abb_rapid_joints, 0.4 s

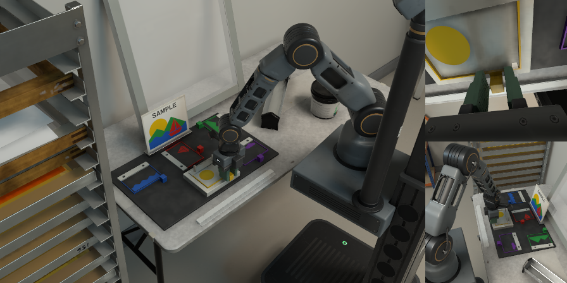R joints -41 39 114 0 27 47, 368 269 49, 0 0 -100, -11 -99 0, 26. Torso joints 477. Base. Camera -363 1212 1206, 49 -58 -65, -76 -65 1
MoveAbsJ [-41.0,39.0,114.1,0.4,27.1,47.0], vmax, fine, tool0;
g_MoveTo 26.0;
Set_torso [476.6];
Set_base [0.0,0.0,0.0];

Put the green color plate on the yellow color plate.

MoveAbsJ [-40.4,36.7,114.7,0.4,28.8,45.7], vmax, fine, tool0;
g_MoveTo 35.3;
